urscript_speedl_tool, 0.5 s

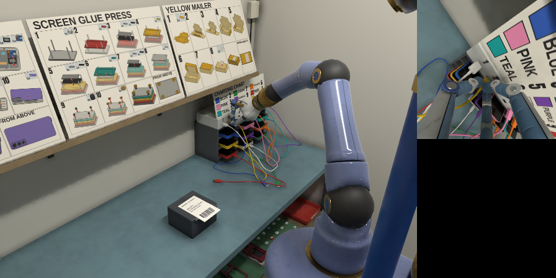R 101 570 1311, -57 66 49, 34 -35 87, 4, tips 0 -15 146, 0 0 139, -12 8 146. Base. Camera 759, 0 45 89, 100 0 0

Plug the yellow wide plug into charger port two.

speedl(in_tool([0.007, 0.002, 0.011, -0.05, 0.08, -0.01]), a=5)
rq_move(255)
set_thumb([0.000, 0.002, -0.002])
set_index([0.004, 0.001, 0.004])
set_middle([0.002, 0.000, 0.000])
set_base([0.000, 0.000, 0.000])
